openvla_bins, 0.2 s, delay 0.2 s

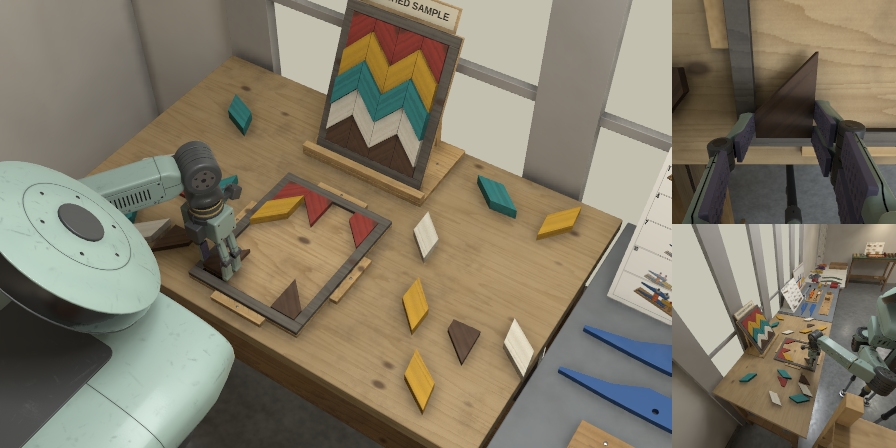R -226 68 1672, 4 67 74, 82 40 -41, 54. Base. Camera 2177, -3 -67 -74

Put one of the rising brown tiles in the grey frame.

128 130 130 128 128 128 104 128 128 128
